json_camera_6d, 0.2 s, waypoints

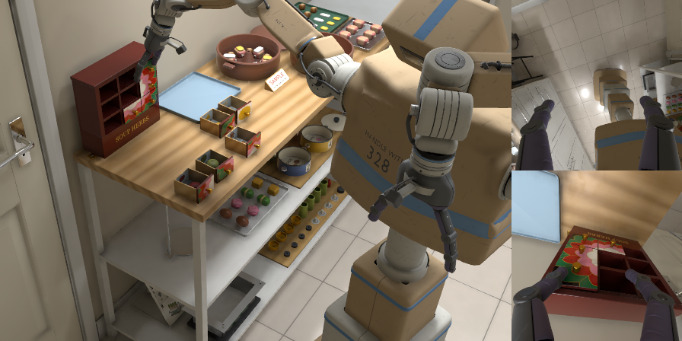R -319 -295 1840, -38 64 67, -35 57 -74, 88, tips 0 -53 146, 0 52 147. L 247 107 1004, -3 78 62, -68 -48 56, 126, tips 0 75 146, 0 -74 147. Base. Camera 1158, 4 -78 -62
{"right": {"position": [-0.319, -0.295, 1.840], "rotation": [0.857, 0.516, -0.002, -0.346, 0.573, -0.743], "gripper": 0.088, "thumb": [0.000, -0.053, 0.146], "index": [0.000, 0.052, 0.147]}, "left": {"position": [0.247, 0.107, 1.004], "rotation": [-0.735, 0.404, -0.545, -0.678, -0.475, 0.561], "gripper": 0.126, "thumb": [0.000, 0.075, 0.146], "index": [0.000, -0.074, 0.147]}, "base": [0.000, 0.000, 0.000]}

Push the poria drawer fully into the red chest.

{"right": {"position": [-0.322, -0.296, 1.840], "rotation": [0.855, 0.518, 0.001, -0.346, 0.573, -0.743], "gripper": 0.089, "thumb": [0.000, -0.053, 0.146], "index": [0.000, 0.053, 0.147]}, "left": {"position": [0.248, 0.108, 1.003], "rotation": [-0.735, 0.404, -0.545, -0.678, -0.475, 0.561], "gripper": 0.126, "thumb": [0.000, 0.075, 0.146], "index": [0.000, -0.074, 0.147]}, "base": [0.000, 0.000, 0.000]}
